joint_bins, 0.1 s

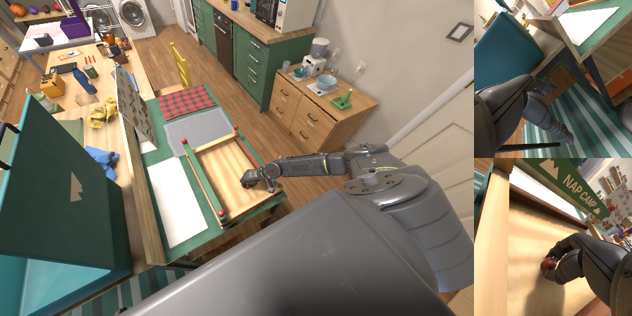R joints 26 55 -76 85 90 -14 -45, 396 -244 854, 2 3 -100, 62 78 4, 16, tips 13 24 104, 21 53 106, 5 52 105, -8 33 49, -18 33 44. L joints -64 54 -13 117 -49 -29 97, 140 320 885, 0 0 -100, -100 0 0, 81, tips 13 10 103, 18 -89 104, 3 -90 105, -11 -90 102, -24 -88 86. Torso joints 937. Base. Camera 114 -33 1602, 50 -26 -83, -47 -88 0

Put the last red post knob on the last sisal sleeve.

128 128 128 128 128 128 128 4 128 128 128 128 128 128 128 128 128 127 129 127 128 129 128 128 128 128 128 128 128 128 255 128 128 128 128 128 128 128 128 128 128 128 128 128 128 128 128 128 128 128
